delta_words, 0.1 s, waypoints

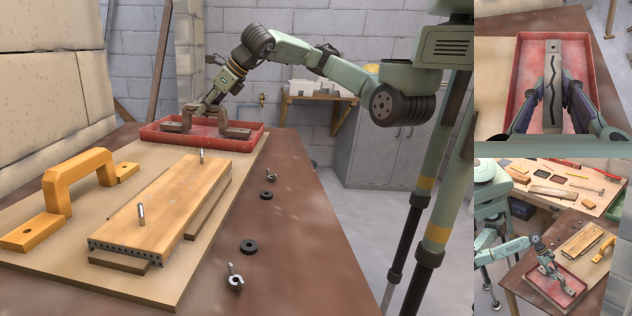R -96 183 815, -61 77 16, 25 0 97, 27. Base. Camera 1169, 1 38 93, 100 -2 0

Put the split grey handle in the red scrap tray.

R down 12 tipaway 0 close 26 B500500500
